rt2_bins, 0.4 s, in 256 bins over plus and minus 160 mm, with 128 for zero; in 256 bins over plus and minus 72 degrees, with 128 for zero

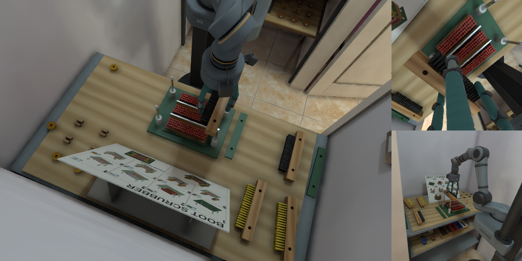R 493 145 187, -1 0 -100, -1 -100 0, 79. Base. Camera 887 205 838, -40 -11 -91, -37 93 5

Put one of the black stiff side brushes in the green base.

0 128 127 123 128 128 128 116 128 128 128
